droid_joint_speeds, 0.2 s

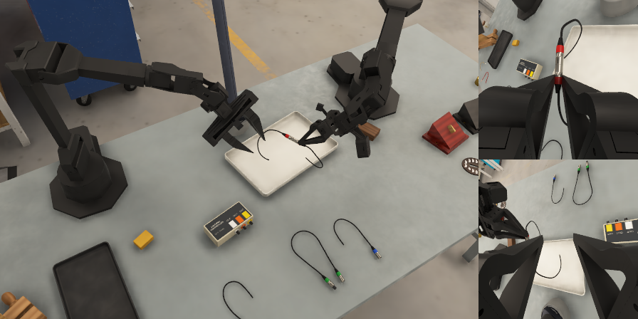R joints 68 -4 105 -19 39 -110, 271 -55 219, 43 52 -74, 26 -86 -45, 38. L joints 44 4 110 53 55 44, 272 84 161, -22 -69 -69, -54 68 -51, 8. Camera 843 -341 938, -58 25 -77, 39 92 0

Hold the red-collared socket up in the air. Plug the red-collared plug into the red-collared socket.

[-0.04, -0.32, 0.24, 0.06, 0.05, -0.09, 0.42, 0.31, -0.33, 0.31, -0.45, -0.28, 1.91, 1.00]
